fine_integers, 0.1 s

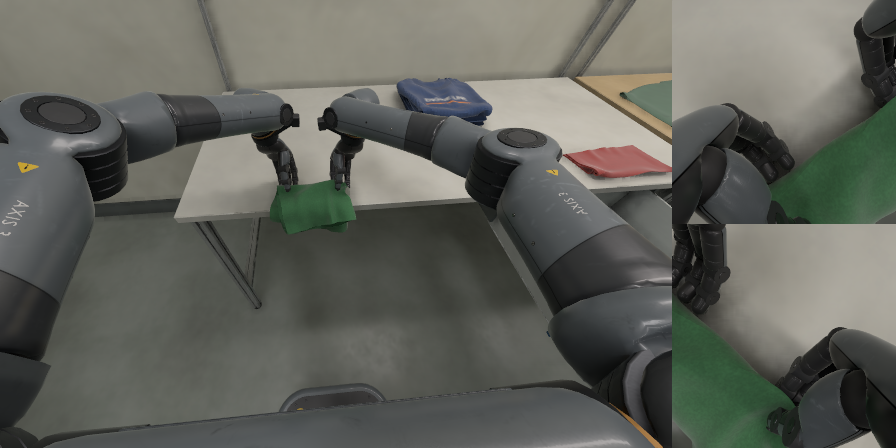R 657 -58 860, -58 10 -81, 81 15 -57, 1, tips 19 43 122, 25 60 125, 6 60 127, -13 50 121. L 664 80 870, -56 -12 -82, -83 11 55, 44, tips 17 -16 124, 26 -77 125, 6 -77 125, -15 -77 121. Base. Head -5 52. Camera 125 -6 1364, 61 -5 -79, -9 -100 0
65661,-5824,86041,-17030,-19202,4416,93,1895,4255,12198,2466,6006,12545,560,5990,12653,-1283,4996,12078,66380,7952,87015,17631,-18997,-4175,4447,1730,-1615,12372,2626,-7691,12492,560,-7733,12481,-1530,-7723,12078,0,0,0,-857,9085

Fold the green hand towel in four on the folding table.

65646,-5831,86050,-17024,-19200,4415,0,2255,7667,10135,2283,3400,11264,560,4212,11760,-1291,4985,12076,67212,8295,89041,17974,-19421,-3708,4459,1721,-1628,12373,2623,-7748,12479,560,-7777,12502,-1562,-7795,12075,0,0,2,-857,9079
